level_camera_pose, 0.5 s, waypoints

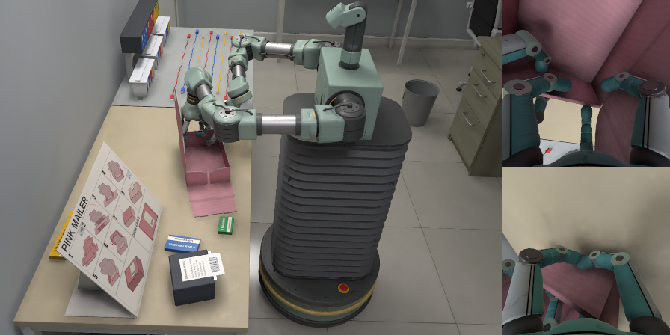R -139 1090 1475, -52 85 -10, 77 41 -49, 12, tips 0 -17 130, -2 -4 128, -19 9 131. L -201 1039 1432, -17 98 -8, -33 -13 -94, 44, tips 0 32 132, 27 -16 132, -24 -13 126. Base. Camera 1105, 2 64 77, 100 -3 0
R465772619448585490577541451012t500500500i500500500m500500500 L450760608483598492467487406044t500500500i500500500m500500500 B500500500

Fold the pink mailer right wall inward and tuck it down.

R465774619448585490577541451000t500512492i484495484m520490485 L451766607486598489467485407055t500499500m493484515
